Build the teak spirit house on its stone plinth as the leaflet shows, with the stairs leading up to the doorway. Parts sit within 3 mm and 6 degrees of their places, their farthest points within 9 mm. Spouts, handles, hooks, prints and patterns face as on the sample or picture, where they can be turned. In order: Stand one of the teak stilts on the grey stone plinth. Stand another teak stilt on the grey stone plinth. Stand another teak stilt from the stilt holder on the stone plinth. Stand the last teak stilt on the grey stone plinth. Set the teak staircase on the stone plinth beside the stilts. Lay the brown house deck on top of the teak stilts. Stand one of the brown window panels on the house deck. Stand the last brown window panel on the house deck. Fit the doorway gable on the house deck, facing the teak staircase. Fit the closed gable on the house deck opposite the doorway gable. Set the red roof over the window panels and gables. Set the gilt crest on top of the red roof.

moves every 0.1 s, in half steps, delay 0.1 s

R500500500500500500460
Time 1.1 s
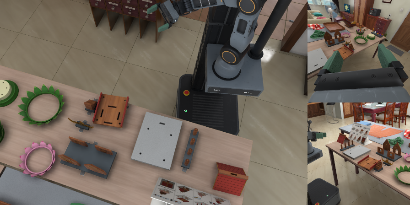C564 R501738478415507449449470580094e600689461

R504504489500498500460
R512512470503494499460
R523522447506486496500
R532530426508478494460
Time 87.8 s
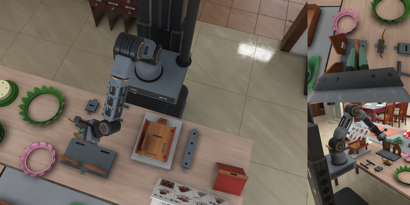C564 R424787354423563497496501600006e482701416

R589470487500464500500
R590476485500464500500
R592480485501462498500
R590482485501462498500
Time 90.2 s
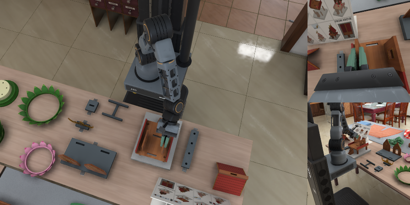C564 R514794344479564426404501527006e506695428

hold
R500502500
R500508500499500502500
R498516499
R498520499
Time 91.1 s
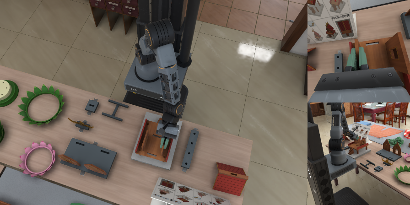C564 R514800344479563425404500527006e508697423

hold
hold
R499514497
R497520497
hold
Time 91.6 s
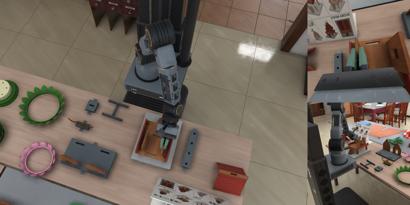C564 R514800344479563426404500527006e508697423

R499520497499502502517
R498512499
R499504502500500500500
R499502502
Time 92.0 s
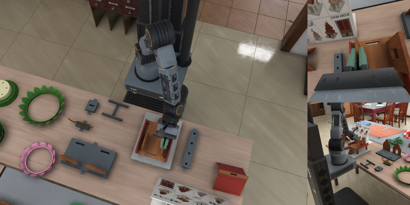C564 R514800344479563426404500528006e508697423

hold
hold
hold
hold
hold
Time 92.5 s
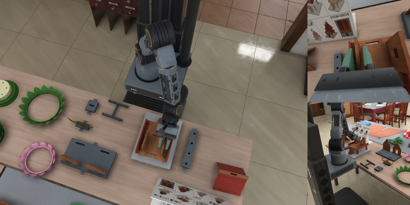C564 R514800344479563426404500528023e508697423

R502482507
R504462512500500500505
R503448516500502500500
R496444511500506500500
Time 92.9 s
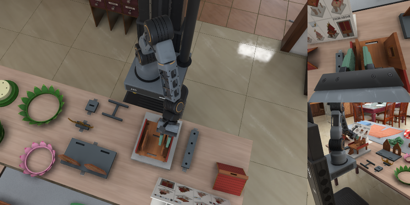C564 R515793346478563426404500528023e506694430

R465446503500514500500
R431450493503524499500
R407462487503532499500
R401476487503534499500
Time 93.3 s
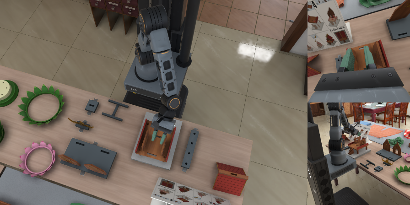C564 R505783345470564430408500540028e502692436

R400488489503536499500
R404494490503536499500
R408498489503536499500
R412498491503536499500
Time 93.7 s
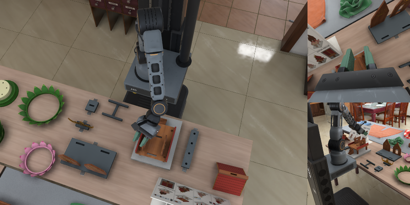C564 R484781343453566442422500563028e498692435

R414500491503536499500
R416500492501538498500
R419500491501538498500
R420500491503536499500
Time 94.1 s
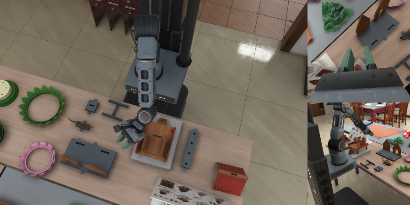C564 R465781340441568457442501582028e495694428

R422500494503536499500
R420500493501536498500
R420498491501536498500
R420500491501536498500
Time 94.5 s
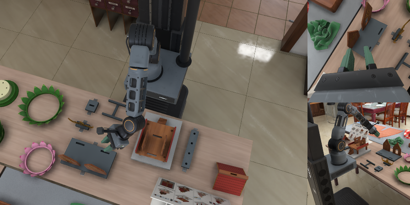C564 R448781338433570475466501594028e491698420

R420500493501534498500
R418500493499534497500
R416502492499536497500
R412502491501536498500
